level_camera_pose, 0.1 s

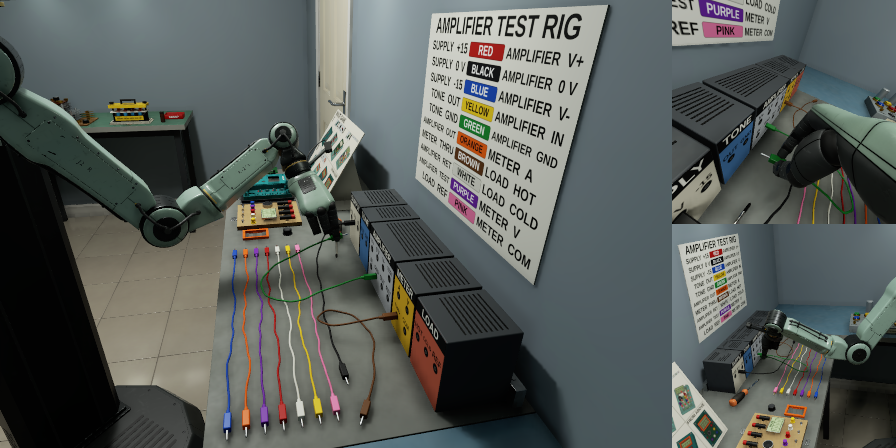R -1 467 905, 31 95 9, 29 0 -96, 0, tips 20 44 148, 21 69 150, 8 54 76, -13 52 68. Base. Camera 576, 0 44 90, 100 -1 0
R500617476531595509529500404000t500500500i500500500m500500500r500500500 B500500500

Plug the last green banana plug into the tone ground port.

R505621475531595506517501401000t503518494i503481493
